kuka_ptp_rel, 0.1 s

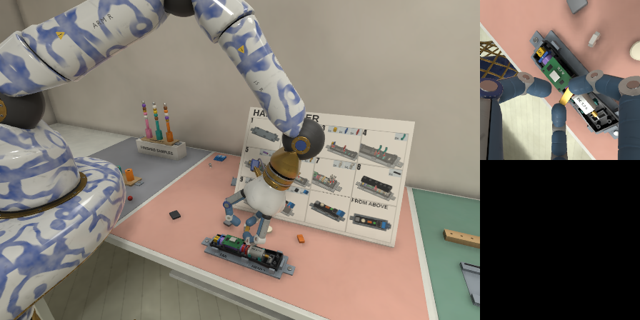R joints 44 56 -24 96 30 62 -6, 270 -315 68, -10 44 -89, 19 -87 -45, 26, tips 0 -19 131, 19 8 132, -21 10 133. Torso joints 580. Base. Camera -147 -520 467, 81 40 -44, 44 -90 -2

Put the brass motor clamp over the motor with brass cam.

PTP_REL {A1 1.39, A2 1.06, A3 -0.02, A4 -1.00, A5 1.39, A6 0.16, A7 1.10}
GRIP(11.3)
